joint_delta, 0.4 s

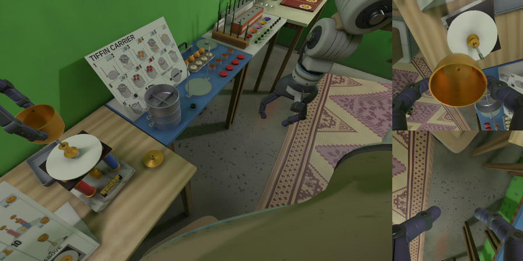R joints 132 77 -124 134 -84 10 107, 270 -403 221, 6 7 -100, 79 61 9, 45, tips 0 -31 146, 0 31 147. L joints 131 16 -112 88 -70 41 -5, 415 129 366, 2 -17 -98, 99 17 -1, 68, tips 0 43 146, 0 -41 147. Torso joints 514. Base. Camera 85 -37 624, 52 -28 -81, -48 -88 0

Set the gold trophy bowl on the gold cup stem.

R502501501501498502500501t500500500i500500500 L525445391349508592380485t500495500i500508499 B500500500
